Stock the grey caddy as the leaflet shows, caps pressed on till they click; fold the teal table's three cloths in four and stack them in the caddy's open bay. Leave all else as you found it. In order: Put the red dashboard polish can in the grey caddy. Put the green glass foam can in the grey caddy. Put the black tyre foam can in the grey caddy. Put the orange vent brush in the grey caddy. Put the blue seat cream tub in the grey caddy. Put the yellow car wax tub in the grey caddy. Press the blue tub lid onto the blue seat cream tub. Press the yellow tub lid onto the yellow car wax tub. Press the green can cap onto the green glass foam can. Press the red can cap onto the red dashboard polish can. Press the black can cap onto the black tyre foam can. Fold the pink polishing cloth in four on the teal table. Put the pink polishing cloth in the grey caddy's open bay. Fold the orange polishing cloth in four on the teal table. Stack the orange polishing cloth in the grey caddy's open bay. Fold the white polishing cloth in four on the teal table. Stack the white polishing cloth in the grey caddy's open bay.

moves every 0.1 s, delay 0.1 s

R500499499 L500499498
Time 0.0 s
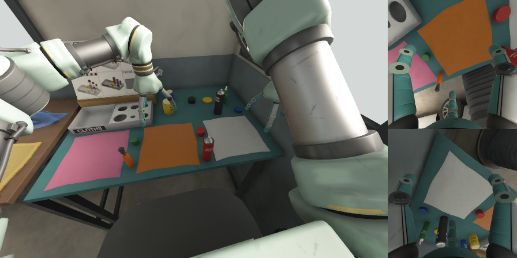C546 R576590357500600500402500478142t500418647i571541647m429541647e527502314 L462583357500600500598500522142t500582647i571459647m429459647e415533305 E488545

R500497499 L500497499
R500492499e500496502 L500492499e502495501
R500484499e500489502 L500485499e502487501
R500476499e500480502 L500476498e502479501
R500469498e500475501 L500470498e502473501
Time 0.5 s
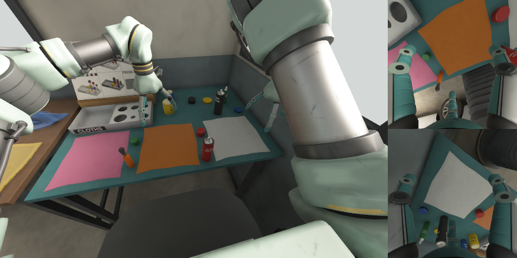C546 R576590357500600500402500478142t500418647i571541647m429541647e527502314 L462583357500600500598500522142t500582647i571459647m429459647e415532305 E488545

R499466498e500473501 L499467498e502471501
R499466498e500473501 L499466498e503470501
R499469499e500474502 L499469498e503472501
R500471499e500475502 L500470499e502473501
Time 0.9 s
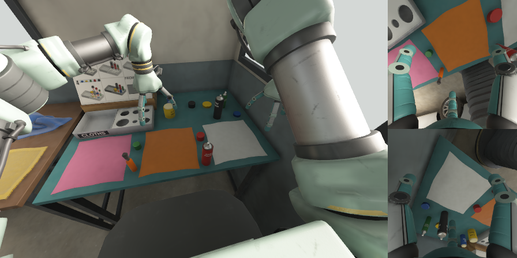C546 R576588357500600500402500478142t500418647i571541647m429541647e527502314 L462582357500600500598500522142t500582647i571459647m429459647e415532305 E488545

R500471499e500475503 L500471499e502474502
R500471499e500475503 L500471499e502474502
R500470498e500474503 L500470498e502473501
R500470498e500474502 L500470498e502472501
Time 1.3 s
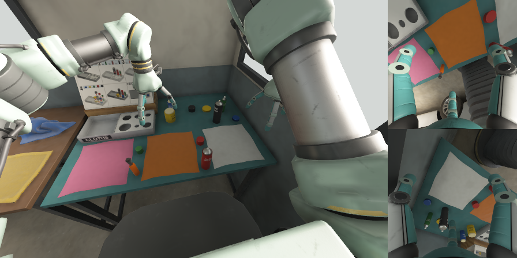C546 R576588357500600500402500478142t500418647i571541647m429541647e527502314 L462581357500600500598500522142t500582647i571459647m429459647e415532305 E488545

R500470498e500474502 L500471498e502473501
R500471499e500475503 L500471499e502473501
R500471499e500475503 L500472499e502474502
R500474499e500476504 L500474499e501475502
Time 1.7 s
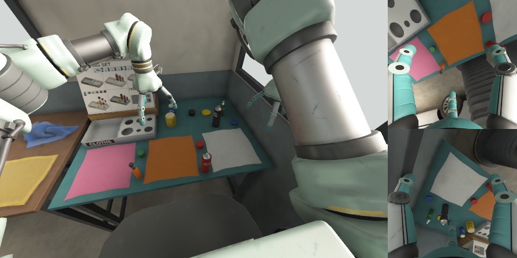C546 R576588357500600500402500478142t500418647i571541647m429541647e527502313 L462581357500600500598500522142t500582647i571459647m429459647e415531305 E488545

R500480499e500479505 L500480498e501480502
R500488498 L500488498
hold
hold
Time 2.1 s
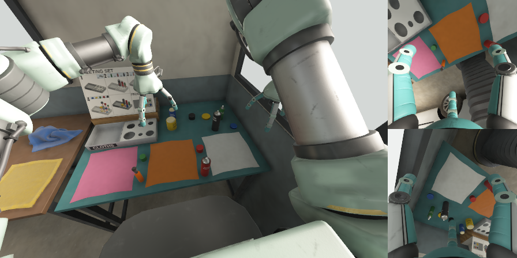C546 R576590357500600500402500478142t500418647i571541647m429541647e527502314 L462583357500600500598500522142t500582647i571459647m429459647e415533305 E488545

hold
hold
hold
hold
B500500503
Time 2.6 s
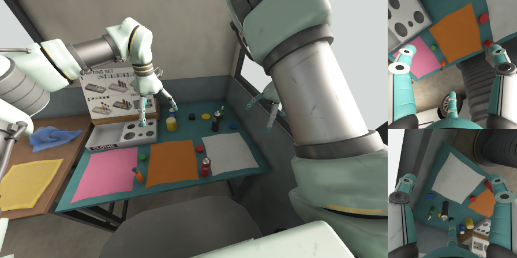C546 R576590357500600500402500478142t500418647i571541647m429541647e527502314 L462583357500600500598500522142t500582647i571459647m429459647e415533305 E488545

B500500513
R499498499 B500500528
B500500543
B500500556
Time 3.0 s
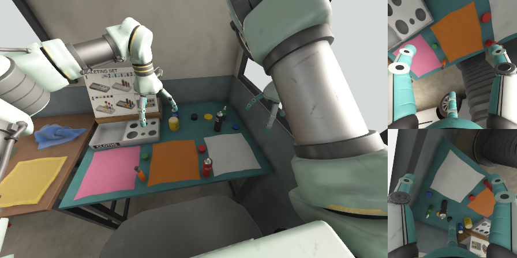C546 R576590357500600500402500478142t500418647i571541647m429541647e526502314 L462583357500600500598500522142t500582647i571459647m429459647e414533305 E488545

B500500567
B500500574
B500500577
B500500576
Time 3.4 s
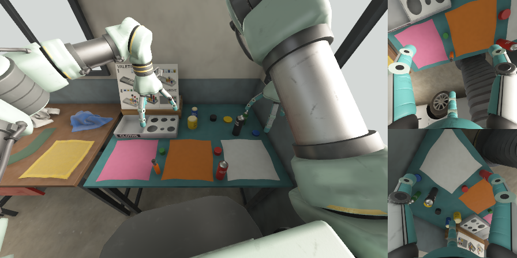C546 R576590357500600500402500478142t500418647i571541647m429541647e527502314 L462583357500600500598500522142t500582647i571459647m429459647e415533304 E488545

L500498498 B500500572
B500500564
B500500553
B500500539
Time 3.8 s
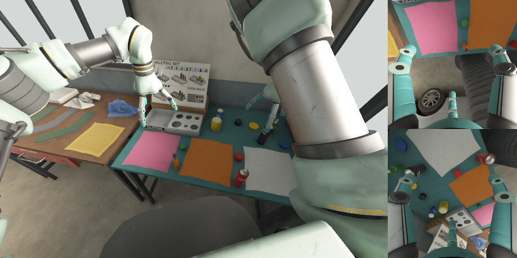C546 R576590357500600500402500478142t500418647i571541647m429541647e527502314 L462583357500600500598500522142t500582647i571459647m429459647e415533305 E488545

B500500524
hold
hold
hold
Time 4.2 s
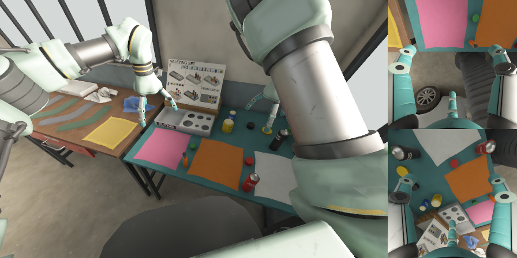C546 R576590357500600500402500478142t500418647i571541647m429541647e527502314 L462583357500600500598500522142t500582647i571459647m429459647e415533305 E488545

hold
hold
hold
R498503492500502500500t500507500i494497500m506497500
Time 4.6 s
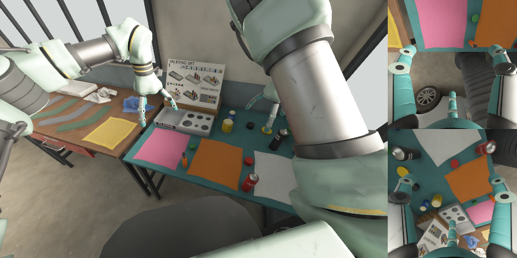C546 R576590357500600500402500478142t500418647i571541647m429541647e526502314 L462583357500600500598500522142t500582647i571459647m429459647e414533305 E488545

R497508486500504500500t500512500i490494500m510494500
R495514477500507500500t500511500i490494500m510494500
R493518471500509500500t500509499i491495499m509495499
R492521466500511500500t500506500i491495500m509495500
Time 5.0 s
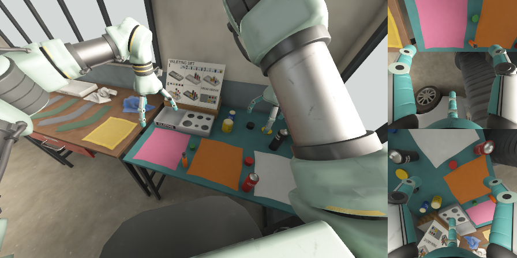C546 R575592354500600500402500481129t500428647i563536647m437536647e525503314 L462583357500600500598500522142t500582647i571459647m429459647e415533305 E488545

R492522465500511500500t500505500i491495500m510495500
R492523464500511500500t500505500i490494500m510494500
R492523465500511500500t500507500i491494500m509494500
R492523465500511500500t500508500i496498500m504498500e488509501
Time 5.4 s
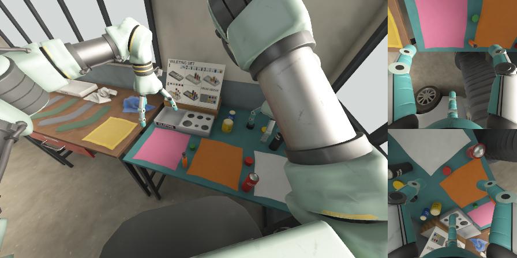C546 R573600343500600500400500494103t500437647i550529647m450529647e520504313 L462583357500600500598500522142t500582647i571459647m429459647e415533305 E488545

R492523465500512500500t500508500i496498500m503498500e491509502
R492523464500512500500t500505500i499500500m501500500
R492523464499512500500i490494499m510494499
R493522466500512499500t500499500i499499500m501499500
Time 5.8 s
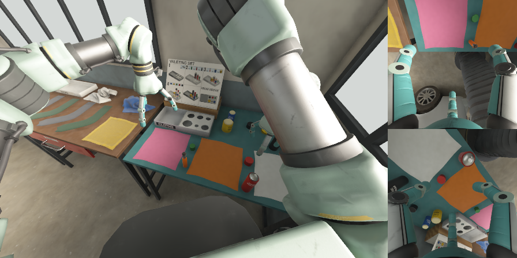C546 R570608332500600500400500507089t500446647i545526647m455526647e517507313 L462583357500600500598500522142t500582647i571459647m429459647e415533305 E488545

R493521468500512499500t500502500i497498500m503498500
R493523469500510500500t500503500i503502500m497502500
R493525471500508500500
R495527475500506500500e500521513
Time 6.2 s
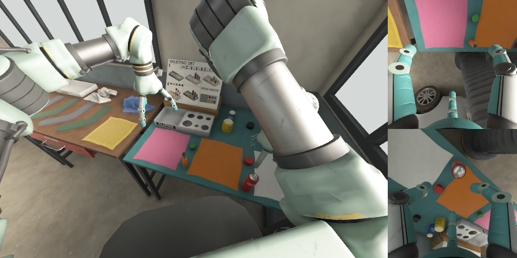C546 R568615322500600500402500520082t500448647i541524647m459524647e514511315 L462583357500600500598500522142t500582647i571459647m429459647e415533305 E488545

R497525480500505500500
R498521485500504500500
R499515489
R499509493
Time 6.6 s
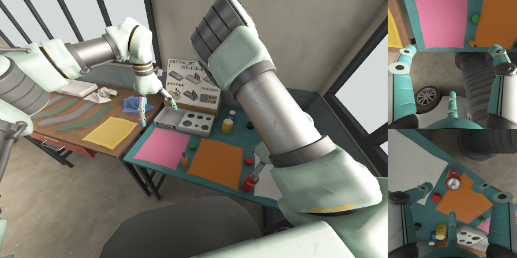C546 R566624315500600500403500526084t500449647i543525646m457525646e514517319 L462583357500600500598500522142t500582647i571459647m429459647e415533305 E488545

R499503496500501500500m499500500
hold
hold
R500499499
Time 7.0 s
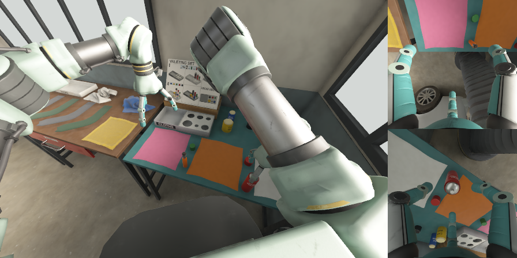C546 R566626314500600500404500528084t500449647i543525646m457525646e514520320 L462583357500600500598500522142t500582647i571459647m429459647e415533305 E488545

hold
hold
hold
R500499498
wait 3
R501504498t500504500i496498500m504498500
R501510499t500512500i491495500m510495500
R501518499t500506499i492495499m508496499
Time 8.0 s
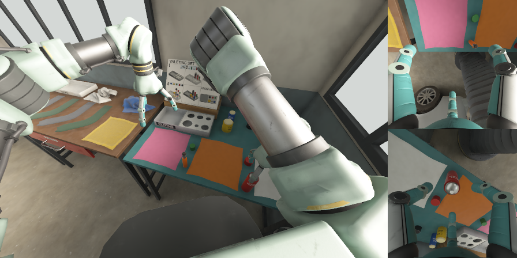C546 R566626314500600500404500528083t500450647i542525646m457525646e514520320 L462583357500600500598500522142t500582647i571459647m429459647e415533305 E488545

R501523499t500502500i498499500m502499500
R501527499t500502500i498499500m502499500
R501529499t500512498i488493497m512493497e502530513
R500529499t500503500i498499500m502498500
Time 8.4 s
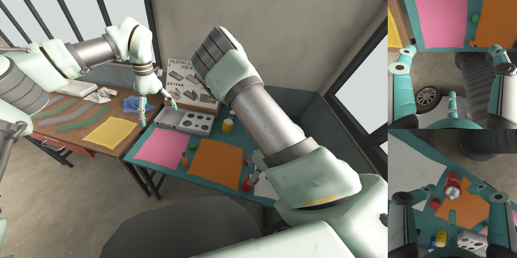C546 R566633314500600500404500528069t500457647i536521646m464521646e514528324 L462583357500600500598500522142t500582647i571459647m429459647e415533305 E488545

R500529499t500505499i494496499m506496499
R500526499t500497501i504502502m496502502
R501523499
R501517499
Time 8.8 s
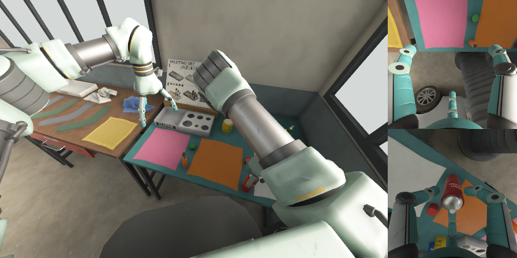C546 R566643314500600500404500528055t500463646i530517646m470517646e515538327 L462583357500600500598500522142t500582647i571459647m429459647e415533305 E488545

R501512499
R500507499
hold
hold
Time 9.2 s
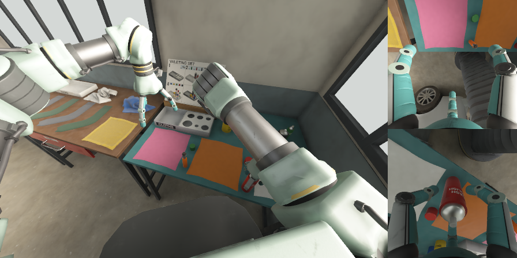C546 R566648314500600500404500528061t500461647i533519647m467519647e515544328 L462583357500600500598500522142t500582647i571459647m429459647e415533305 E488545

hold
hold
Rt500505500i495497500m505498500
R500498500
Rt500505500i495497500m505497500
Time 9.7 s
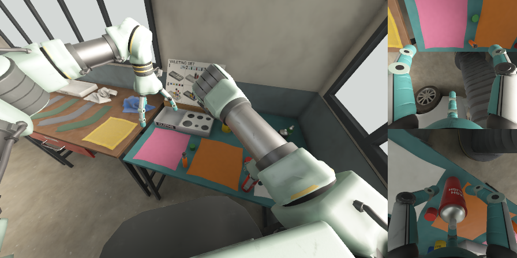C546 R566649314500600500404500528056t500464647i531518647m469518647e515545328 L462583357500600500598500522142t500582647i571459647m429459647e415533305 E488545

Rt500505500i495497500m505497500
Rt500505500i495497500m504497500
R500499499t500505500i495497500m505497500
Rt500505500i500500499m505497500
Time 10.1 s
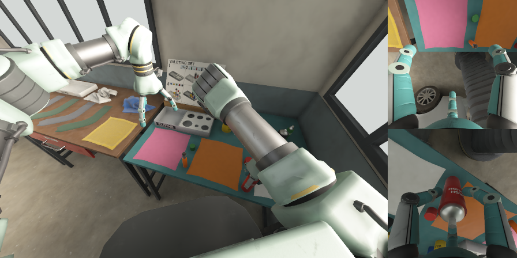C546 R566648314500600500404500528044t500470647i526515647m474515647e514544328 L462583357500600500598500522142t500582647i571459647m429459647e415533305 E488545

Rt500499500m505497500
Rt500505498i492495497m506496497
Rt500514494i479488491m517490491
Rt500523490i469483484m525486485
Rt500524489i469482483m528485484
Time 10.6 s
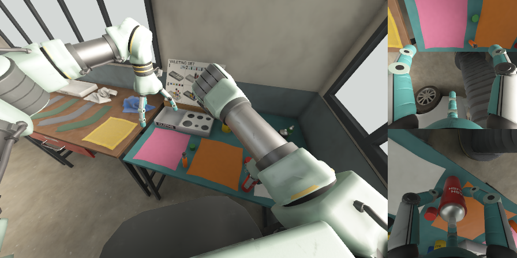C546 R566648314500600500404500528040t500471646i525514646m477512646e514544328 L462583357500600500598500522142t500582647i571459647m429459647e415533305 E488545

Ri470482483
Rm528486484
hold
Ri471481483
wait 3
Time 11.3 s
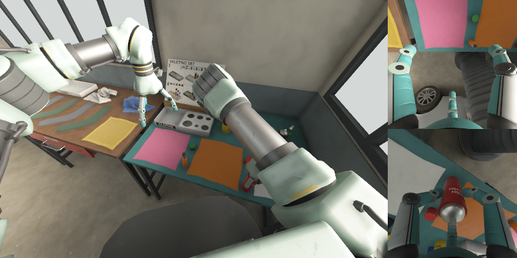C546 R566649314500600500404500528038t500472646i524514646m478512646e514544328 L462583357500600500598500522142t500582647i571459647m429459647e415533305 E488545

hold
R500498498
hold
Rm528487484
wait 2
R500489499
R500480499e502477496
R501466500
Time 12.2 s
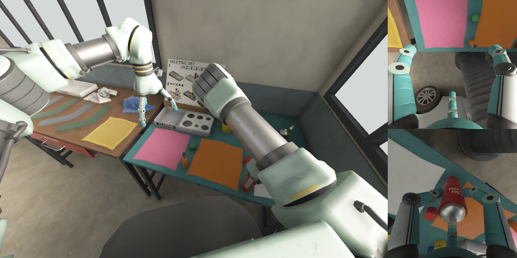C546 R566647314500600500404500528038t500473646i524514646m478512646e514544328 L462583357500600500598500522142t500582647i571459647m429459647e415533305 E488545

R503458501
R506453505500502500500i471480483m528487484
R510452509500505500500
R513453513500507500500e510453484
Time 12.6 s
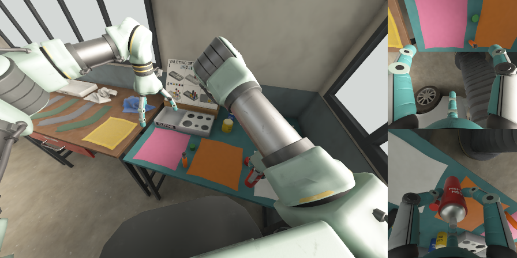C546 R567635316500600500404500529038t500472646i525514646m478513646e515531325 L462583357500600500598500522142t500582647i571459647m429459647e415533305 E488545

R515454515500508500500e511457484
R516455516500508500500e510462484
R516456516500507500500e507468485
R514460514500507500500e505475486
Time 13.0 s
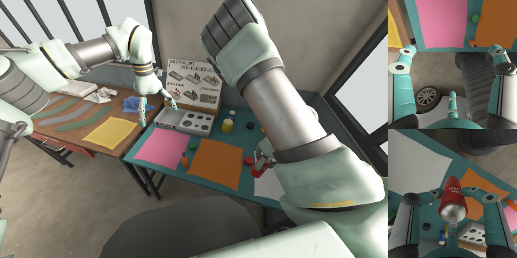C546 R572620321500600500407500537038t500472646i525514646m479513646e519516320 L462583357500600500598500522142t500582647i571459647m429459647e415533305 E488545

R512464512500506500500
R509472510500505500500
R507479507
R504488503500502500500
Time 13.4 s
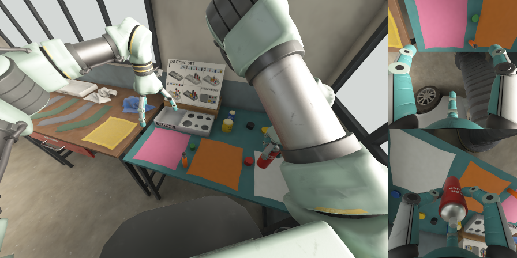C546 R575609325500600500410500543038t500472646i525514646m479513646e520508316 L462583357500600500598500522142t500582647i571459647m429459647e415533305 E488545

R502493501
hold
hold
hold
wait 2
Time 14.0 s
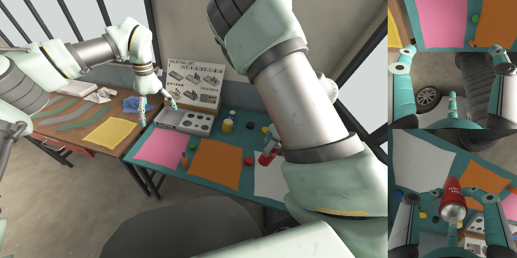C546 R576607326500600500410500544038t500472646i525514646m479513646e521507315 L462583357500600500598500522142t500582647i571459647m429459647e415533305 E488545

R499499499
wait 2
B500499502
B500498509
B500496519
B500493531
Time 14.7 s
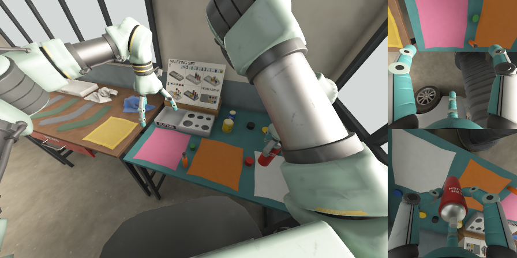C546 R576607326500600500410500544038t500472646i525514646m479513646e520507315 L462583357500600500598500522142t500582647i571459647m429459647e415533305 E488545

B500490541
B500488550
B500486558
Rt501523490i470482482m526487485 B500484566
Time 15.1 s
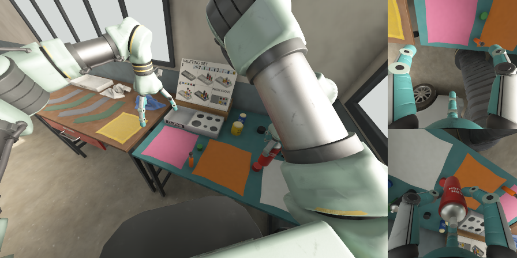C546 R576607326500600500410500544038t500472646i525514646m479513646e521507315 L462583357500600500598500522142t500582647i571459647m429459647e415533305 E488545

B500483573
B501482578
B501480582
B501480584
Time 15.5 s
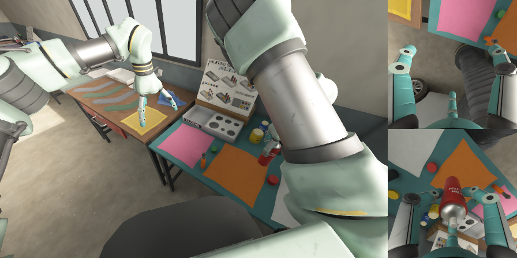C546 R576607326500600500410500544038t500473646i525514646m479513646e520507315 L462583357500600500598500522142t500582647i571459647m429459647e415533305 E488545

B501480586
B501480586
B501480584
B500481581
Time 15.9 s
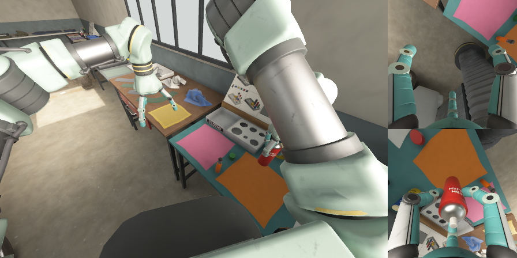C546 R576607326500600500410500544038t500473646i525514646m479513646e518507316 L462583357500600500598500522142t500582647i571459647m429459647e413533302 E488545

B500482577
B500483571
B501484564
B501486556
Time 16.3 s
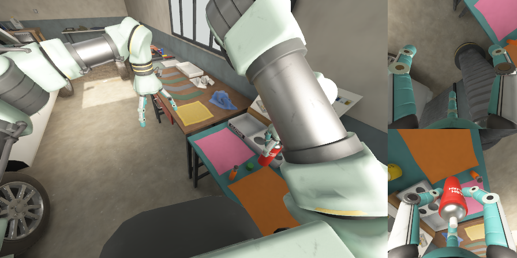C546 R576607326500600500410500544038t500473646i525514646m479513646e520507315 L462583357500600500598500522142t500582647i571459647m429459647e415533305 E488545

R500499499 B500489548
Rt501523490m525487486 B500491538
B500493528
B500496518
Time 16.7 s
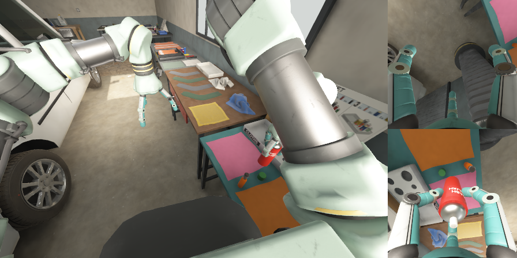C546 R576608326500600500410500544038t500473646i525514646m478513646e520507315 L462583357500600500598500522142t500582647i571459647m429459647e414533304 E488545

hold
hold
hold
hold
